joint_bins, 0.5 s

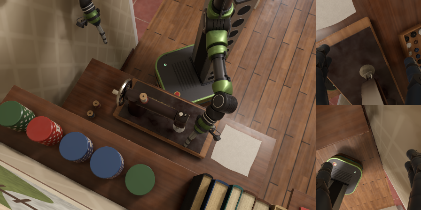R joints -6 17 72 37 -98 65, 565 -96 185, 15 4 -99, 51 -86 5, 126, tips 0 -75 146, 12 74 147, -12 74 147. L joints 73 -11 102 41 -62 108, 264 576 182, 10 18 -98, 96 24 14, 126, tips 0 75 145, 12 -74 147, -12 -74 147. Torso joints 815. Camera 500 719 1271, -10 -30 -95, -94 33 -1

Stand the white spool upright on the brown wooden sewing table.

119 117 148 139 129 125 204 128 141 128 128 115 128 128 115 128 129 129 134 120 122 124 255 128 128 128 128 128 128 128 128 128 128
